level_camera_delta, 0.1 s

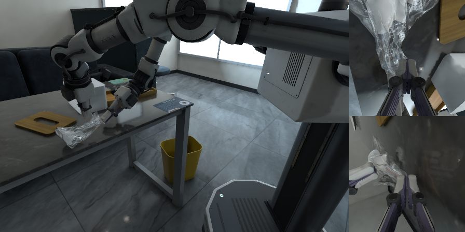R -237 318 590, -55 50 -67, 32 86 39, 1. L -282 277 549, -13 93 34, -77 -31 55, 0. Camera 1096, 2 45 89, 100 -4 0

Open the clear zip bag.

R500500500500500500499 L504519499501500500500
